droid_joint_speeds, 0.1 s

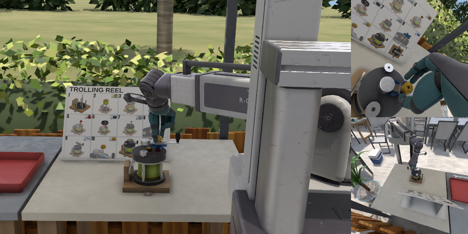R joints -49 86 76 -33 -69 67, 526 412 174, -1 -1 -100, 98 -18 -1, 32, tips 15 24 122, 24 70 123, 6 71 123, -9 32 78, -18 32 70. Torso joints 697. Base. Camera -727 330 621, 96 2 -29, 3 -100 3

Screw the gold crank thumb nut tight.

[0.38, -0.02, -0.104, 1.29, 1.02, -2.67, 0.66, 0.000, 0.000, 0.000, 0.000, 0.000, 0.000, 0.000, 0.000, 0.000, 0.000, 0.000, 0.000, 0.000, 0.000, 0.000, 0.000, 0.000, 0.000, 0.00]
